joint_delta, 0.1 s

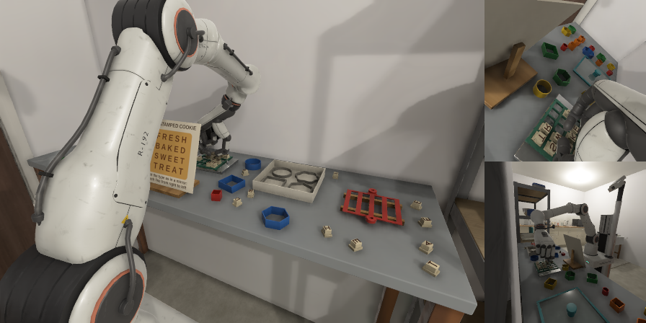R joints -9 32 77 11 85 -125, 645 218 860, 4 -5 -100, -13 99 -6, 4, tips 25 48 154, 25 84 156, 9 62 93, -14 60 82, -31 58 75. Torso joints 355. Base. Camera -25 -268 1189, 81 44 -39, 47 -88 -2

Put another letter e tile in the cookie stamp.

R528466524503490535502t500498500i500502500m500499509r500497506l501497505 B500500500
